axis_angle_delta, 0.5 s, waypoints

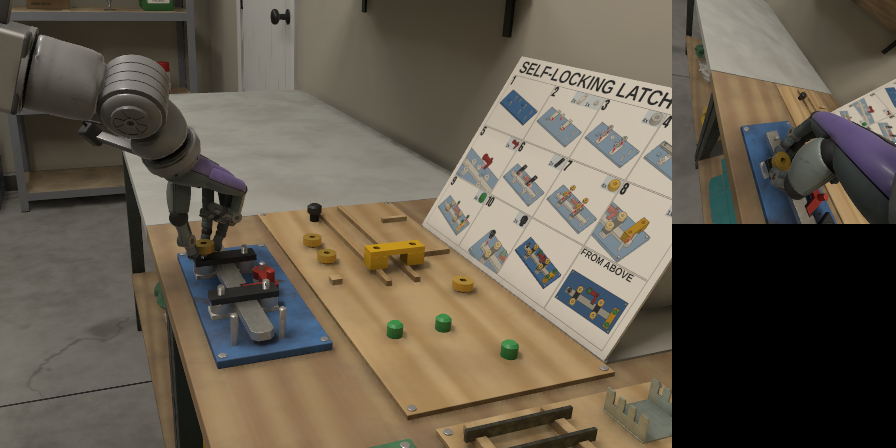R 257 549 48, 0 -1 -100, -23 97 -1, 18, tips 16 30 122, 23 63 122, 6 64 122, -8 29 64, -17 31 56. Base. Camera 920 86 376, -64 68 -35, 72 69 3

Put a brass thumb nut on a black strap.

position: -0.1 0.1 -0.1; rotation: 0.00 -0.01 -1.00 53.3; gripper: 0.4; thumb: 0.0 1.2 -0.4; index: -0.1 -0.6 -0.1; middle: 0.0 -0.7 -0.3; ring: 0.0 0.1 -0.1; little: 0.1 0.0 0.0
base: 0.0 0.0 0.0
